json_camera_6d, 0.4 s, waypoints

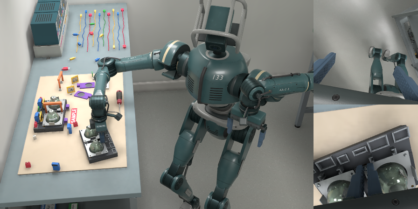R -248 156 1901, 1 79 61, 20 60 -77, 8. L 315 114 1503, 1 79 61, -80 -36 48, 110. Base. Camera 1339, -1 -79 -61
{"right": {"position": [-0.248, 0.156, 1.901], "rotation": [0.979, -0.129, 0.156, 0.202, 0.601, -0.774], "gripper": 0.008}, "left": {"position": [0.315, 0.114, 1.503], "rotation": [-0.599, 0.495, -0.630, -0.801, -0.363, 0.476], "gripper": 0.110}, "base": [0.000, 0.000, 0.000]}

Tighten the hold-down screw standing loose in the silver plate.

{"right": {"position": [-0.248, 0.156, 1.901], "rotation": [0.970, 0.143, -0.194, -0.241, 0.598, -0.765], "gripper": 0.000}, "left": {"position": [0.315, 0.114, 1.503], "rotation": [-0.599, 0.495, -0.630, -0.801, -0.363, 0.476], "gripper": 0.110}, "base": [0.000, 0.000, 0.000]}
